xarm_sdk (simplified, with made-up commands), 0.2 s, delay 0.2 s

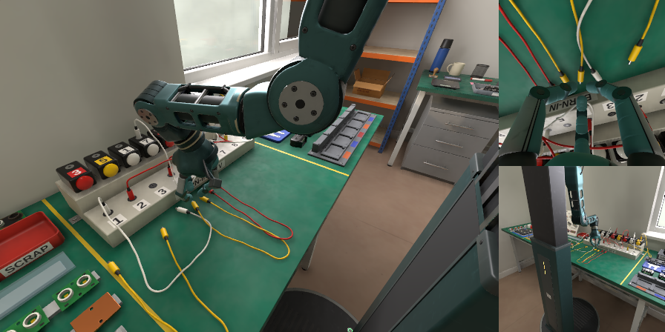R 398 38 55, 22 2 -98, 73 66 18, 18, tips 0 -18 153, 15 9 152, -15 9 152. Base. Camera 32 304 442, 48 -66 -58, -80 -60 2
arm.set_servo_cartesian([397.7, 37.8, 54.7, 169.6, 7.5, 130.8])
arm.set_gripper_position(106)
arm.move_thumb(0.0, -17.6, 152.5)
arm.move_index(15.0, 8.7, 152.4)
arm.move_middle(-15.3, 8.8, 152.5)
base.move(0.0, 0.0, 0.0)

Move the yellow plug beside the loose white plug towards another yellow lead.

arm.set_servo_cartesian([390.4, 42.9, 23.0, 171.8, 13.9, 127.7])
arm.set_gripper_position(105)
arm.move_thumb(0.0, -17.2, 152.5)
arm.move_index(15.3, 8.4, 152.3)
arm.move_middle(-15.1, 8.5, 152.4)
base.move(0.1, 0.0, 0.0)
